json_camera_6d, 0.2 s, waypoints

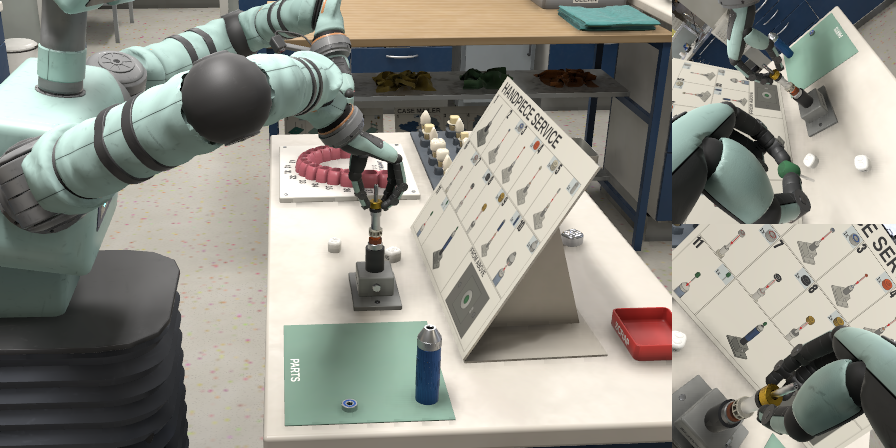R 56 -33 1300, 0 91 41, 98 -7 17, 15, tips 12 25 104, 20 54 106, 4 52 105. L 2 -152 1476, 1 92 40, -40 -37 84, 4, tips 15 -27 90, 16 -48 92, 5 -38 54. Base. Camera 642, 0 -91 -40
{"right": {"position": [0.056, -0.033, 1.300], "rotation": [-0.184, -0.402, 0.897, 0.983, -0.072, 0.170], "gripper": 0.015, "thumb": [0.012, 0.025, 0.104], "index": [0.020, 0.054, 0.106], "middle": [0.004, 0.052, 0.105]}, "left": {"position": [0.002, -0.152, 1.476], "rotation": [-0.917, 0.165, -0.362, -0.398, -0.367, 0.841], "gripper": 0.004, "thumb": [0.015, -0.027, 0.090], "index": [0.016, -0.048, 0.092], "middle": [0.005, -0.038, 0.054]}, "base": [0.000, 0.000, 0.000]}

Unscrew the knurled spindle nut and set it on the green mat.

{"right": {"position": [0.058, -0.033, 1.300], "rotation": [0.306, -0.387, 0.870, 0.952, 0.125, -0.280], "gripper": 0.021, "thumb": [0.012, 0.023, 0.104], "index": [0.020, 0.056, 0.106], "middle": [0.004, 0.054, 0.105]}, "left": {"position": [0.003, -0.152, 1.476], "rotation": [-0.917, 0.164, -0.363, -0.398, -0.366, 0.841], "gripper": 0.000, "thumb": [0.015, -0.030, 0.089], "index": [0.016, -0.044, 0.089], "middle": [0.005, -0.037, 0.054]}, "base": [0.000, 0.000, 0.000]}
